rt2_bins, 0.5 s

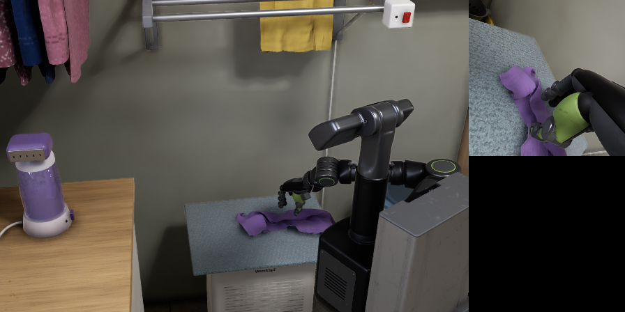R 495 -198 126, 7 0 -100, 99 11 7, 39, tips 16 22 113, 25 77 114, 7 78 114, -12 46 64, -26 44 58. Camera -578 814 1149, 70 -52 -50, -60 -80 -1

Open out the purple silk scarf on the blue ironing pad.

0 151 163 128 129 122 57 135 128 128 128 128 128 128 128 128 128 128 128 128 128 128 128
